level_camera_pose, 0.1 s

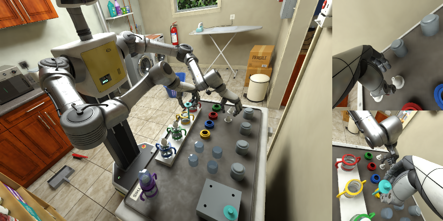R 41 444 625, 0 100 -1, 96 0 29, 35, tips 14 24 134, 25 76 135, 6 75 135, -11 69 132. L 281 592 694, 0 100 -1, -86 0 51, 45, tips 14 -20 134, 25 -81 135, 6 -81 135, -11 -82 132. Base. Camera 658, -10 60 80, 99 16 0
R510611406500600499596500529035t500500500i500500500m500500500r500500500 L570648423500600499414500551045t500500500i500500500m500500500r500500500 B500500500

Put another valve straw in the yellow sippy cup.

R507611418500600499592500540021t500505499i499497500m500499500 L570648423500600500414501551045
